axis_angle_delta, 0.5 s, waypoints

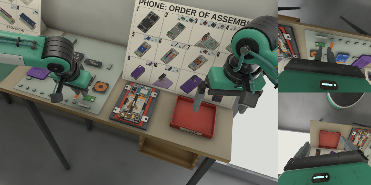R 420 -398 165, 0 0 -100, 0 100 0, 110. L 552 3 42, 23 -7 -97, 30 95 0, 17. Camera 97 -178 594, 64 -2 -77, 2 -100 5

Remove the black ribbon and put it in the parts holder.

right position: 0.0 0.0 0.0
left position: -4.3 -13.8 1.5; rotation: -0.29 -0.96 0.08 0.6
